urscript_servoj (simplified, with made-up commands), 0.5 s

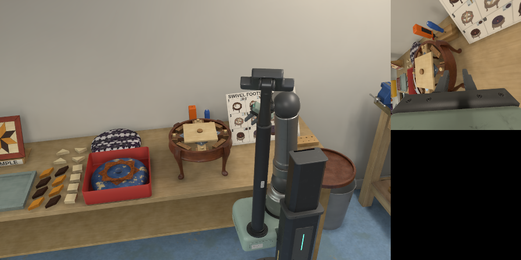R joints 39 -11 24 131 55 50 -33, 438 41 263, 47 46 -75, -10 -82 -57, 31. Torso joints 409. Base. Camera -1092 526 1224, 84 -11 -53, -16 -99 -5
servoj([0.6805, -0.1988, 0.4167, 2.2796, 0.9622, 0.8748, -0.5841])
rq_move(183)
set_torso([0.409])
set_base([0.000, 0.000, 0.0000])

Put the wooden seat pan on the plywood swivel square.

servoj([0.8198, -0.0752, 0.0886, 2.3396, 1.1480, 1.1349, -0.9928])
set_base([0.000, 0.000, -0.0001])
